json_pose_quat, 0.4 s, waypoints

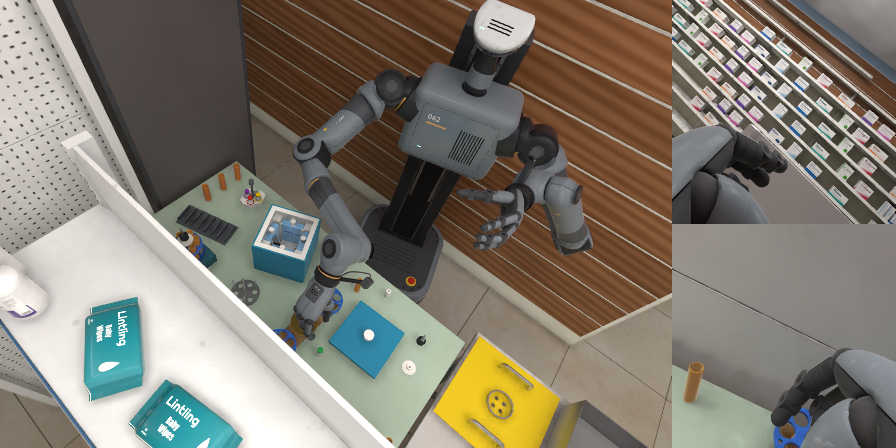R 716 -128 130, 8 20 -98, 93 -36 0, 25, tips 17 18 124, 26 74 125, 6 44 74, -13 40 66. L 485 82 474, 49 -87 -1, -85 -48 -21, 96, tips 17 13 122, 29 -106 123, 6 -107 125, -18 -107 121. Camera 1035 -56 1049, -56 -14 -82, -40 91 12
{"right": {"position": [0.716, -0.128, 0.130], "rotation": [0.060, -0.821, -0.561, -0.088], "gripper": 0.025, "thumb": [0.017, 0.018, 0.124], "index": [0.026, 0.074, 0.125], "middle": [0.006, 0.044, 0.074], "ring": [-0.013, 0.040, 0.066]}, "left": {"position": [0.485, 0.082, 0.474], "rotation": [0.290, 0.573, -0.421, 0.641], "gripper": 0.096, "thumb": [0.017, 0.013, 0.122], "index": [0.029, -0.106, 0.123], "middle": [0.006, -0.107, 0.125], "ring": [-0.018, -0.107, 0.121]}}

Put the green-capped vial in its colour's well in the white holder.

{"right": {"position": [0.738, -0.109, 0.068], "rotation": [0.057, -0.823, -0.557, -0.094]}, "left": {"position": [0.485, 0.081, 0.475], "rotation": [0.287, 0.575, -0.418, 0.642]}}
